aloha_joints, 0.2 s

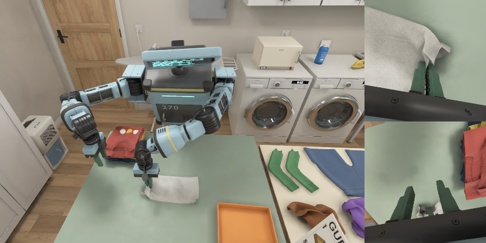R joints 113 61 -76 105 95 -97 135, 486 -321 155, 1 9 -100, -100 1 0, 40. L joints 120 -14 -113 65 95 -71 78, 511 -116 14, 15 6 -99, -1 -100 -6, 4. Torso joints 414. Base. Camera 1082 93 869, -78 -6 -62, -7 100 -1
[2.097, -0.237, -1.978, 1.139, 1.655, -1.243, 1.357, 0.04, 1.964, 1.064, -1.328, 1.840, 1.655, -1.697, 2.359, 0.37, 0.414, 0.000, 0.000, 0.000]

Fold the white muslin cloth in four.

[2.097, -0.237, -1.983, 1.143, 1.652, -1.249, 1.360, 0.06, 1.965, 1.064, -1.328, 1.839, 1.655, -1.697, 2.359, 0.37, 0.414, 0.000, 0.000, 0.000]
